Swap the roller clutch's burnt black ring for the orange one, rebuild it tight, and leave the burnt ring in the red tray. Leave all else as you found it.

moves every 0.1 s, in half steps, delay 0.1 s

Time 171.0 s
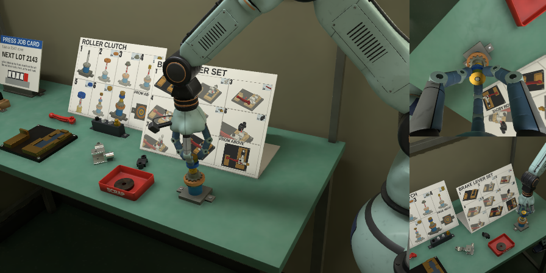C530 R484649479500600500514500599023t500480645i517508646m483511645e548534452

R502498501500510500500
R500498500500518500500i464486474
R500498500500526500500m530476474
R500498500500530500500
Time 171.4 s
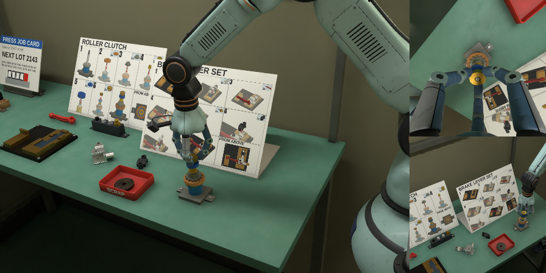C530 R484649479500600499521500598022t500481645i517508645m484511645e547534452

R500498500500530500500
R500498500500528500500
R500498500500530500500
R500498500500530500500
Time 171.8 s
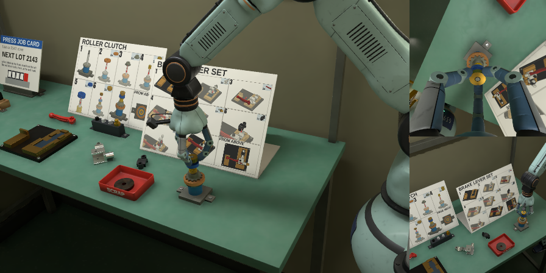C530 R484649479500600499542500591022t500481645i517507645m484511645e547534452

R500498500500530500500i464488474
R500498500502530501500
R500498500502528501500i463488474m529474474
R500498500500524500500
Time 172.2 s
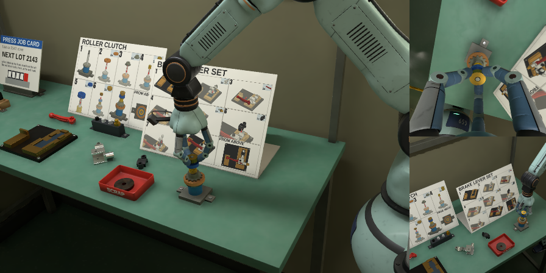C530 R484649479500600500561500579022t500481645i517507645m484512645e548534452

R500498500500522500500
R500498500500516500500
R500498500500510500500i462490474m528472474
R500498500500508500500
